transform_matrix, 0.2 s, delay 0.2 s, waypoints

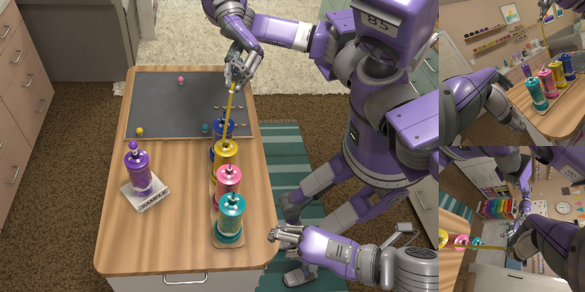R 439 5 388, 47 58 -67, -74 67 6, 0, tips 15 36 124, 16 55 126, 6 44 68, -10 39 60. L 381 321 224, 21 -36 -91, -80 47 -37, 85, tips 15 4 124, 24 -97 125, 7 -97 125, -10 -40 66. Base. Camera 622 542 849, -18 -62 -76, -97 23 5
right matrix: -0.481 -0.739 0.471 0.439 -0.467 0.671 0.576 0.005 -0.742 0.057 -0.668 0.388; gripper: 0.000; thumb: 0.015 0.036 0.124; index: 0.016 0.055 0.126; middle: 0.006 0.044 0.068; ring: -0.010 0.039 0.060
left matrix: -0.560 -0.801 0.213 0.381 -0.806 0.468 -0.363 0.321 0.191 -0.375 -0.907 0.224; gripper: 0.085; thumb: 0.015 0.004 0.124; index: 0.024 -0.097 0.125; middle: 0.007 -0.097 0.125; ring: -0.010 -0.040 0.066
base: 0.000 0.000 0.000

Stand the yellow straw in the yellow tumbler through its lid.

right matrix: -0.504 -0.740 0.445 0.433 -0.467 0.667 0.581 -0.009 -0.727 0.085 -0.682 0.353; thumb: 0.016 0.040 0.123; index: 0.017 0.051 0.124; middle: 0.006 0.044 0.069
left matrix: -0.560 -0.801 0.213 0.382 -0.806 0.467 -0.363 0.321 0.191 -0.375 -0.907 0.224; gripper: 0.086
